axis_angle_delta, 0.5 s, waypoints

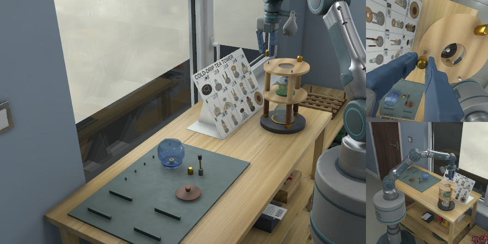R 546 -404 329, 1 0 -100, -100 0 -1, 21. Base. Camera -195 1255 946, 52 -72 -46, -82 -57 -4

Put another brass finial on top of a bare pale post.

position: -0.1 -0.8 -2.0; rotation: -0.05 -1.00 -0.06 0.2; gripper: 1.3
base: 0.0 0.0 0.0
